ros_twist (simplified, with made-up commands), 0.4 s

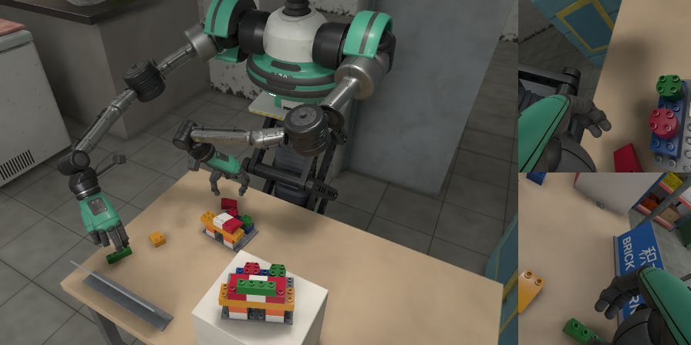R 618 -220 64, -1 0 -100, 39 92 0, 29, tips 15 25 124, 23 69 125, 6 69 125, -10 40 66, -21 39 60. L 322 -66 63, 1 -1 -100, 57 -82 1, 55, tips 15 -12 124, 23 -81 125, 7 -82 126, -10 -40 66, -22 -39 59. Base. Camera 1020 410 812, -68 -37 -63, -47 88 0

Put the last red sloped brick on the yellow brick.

right_twist: {linear: {x: 0.005, y: -0.008, z: -0.023}, angular: {x: 0.00, y: -0.01, z: -0.12}}
right_gripper: {position: 0.029}
right_thumb: {thumb_x: 0.000, thumb_y: 0.000, thumb_z: 0.000}
right_index: {index_x: 0.000, index_y: 0.000, index_z: 0.000}
right_middle: {middle_x: 0.000, middle_y: 0.000, middle_z: 0.000}
right_ring: {ring_x: 0.000, ring_y: 0.000, ring_z: 0.000}
right_little: {little_x: 0.000, little_y: 0.000, little_z: 0.000}
left_twist: {linear: {x: 0.001, y: -0.007, z: -0.020}, angular: {x: -0.01, y: 0.00, z: -0.14}}
left_gripper: {position: 0.055}
left_thumb: {thumb_x: 0.000, thumb_y: 0.000, thumb_z: 0.000}
left_index: {index_x: 0.000, index_y: 0.000, index_z: 0.000}
left_middle: {middle_x: 0.000, middle_y: 0.000, middle_z: 0.000}
left_ring: {ring_x: 0.000, ring_y: 0.000, ring_z: 0.000}
left_little: {little_x: 0.000, little_y: 0.000, little_z: 0.000}
cmd_vel: {linear: {x: 0.000, y: 0.000}, angular: {z: 0.000}}
